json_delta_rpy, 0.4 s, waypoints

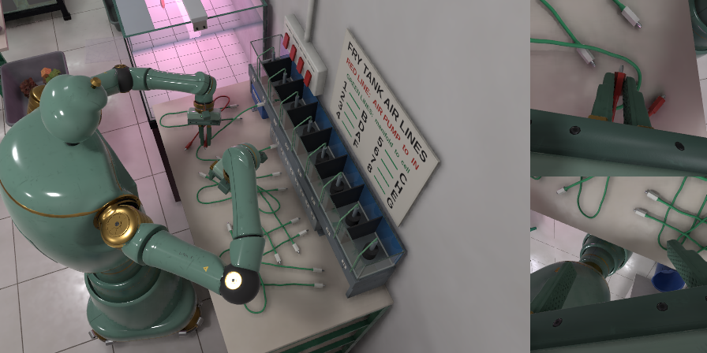R 356 -242 255, -8 25 -96, 24 -93 -27, 110. L 459 67 63, -30 -38 -88, -78 63 -1, 12. Base. Camera 46 -800 1351, 33 41 -85, 80 -60 2

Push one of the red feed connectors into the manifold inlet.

{"right": {"position": {"x": 0.1, "y": 0.0, "z": -0.4}, "rotation": {"roll": -0.1, "pitch": -0.8, "yaw": 0.0}}, "left": {"position": {"x": 20.9, "y": -14.0, "z": 53.4}, "rotation": {"roll": -0.2, "pitch": 0.6, "yaw": 17.2}, "grip": 0.00}, "base": {"forward": -0.1, "left": 0.1, "turn_left": 0.0}}
